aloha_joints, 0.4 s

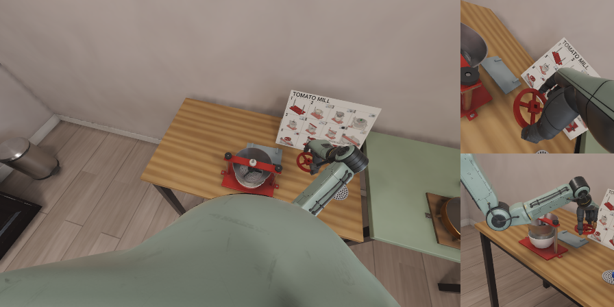R joints 36 17 96 28 -88 -47, 586 -233 182, 0 -2 -100, 96 28 0, 61, tips 20 4 149, 20 115 151, 8 54 76, -14 51 67. Torso joints 776. Camera 97 14 941, 51 11 -85, 22 -98 0
[0.624, 0.297, 1.677, 0.487, -1.536, -0.825, 0.53, 0.020, 0.004, 0.149, 0.020, 0.115, 0.151, 0.008, 0.054, 0.076, -0.014, 0.051, 0.067, 0.776]

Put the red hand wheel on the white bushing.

[0.430, 0.155, 2.046, 0.231, -1.593, -0.362, 0.40, 0.020, 0.015, 0.149, 0.020, 0.104, 0.153, 0.008, 0.053, 0.077, -0.013, 0.051, 0.068, 0.776]
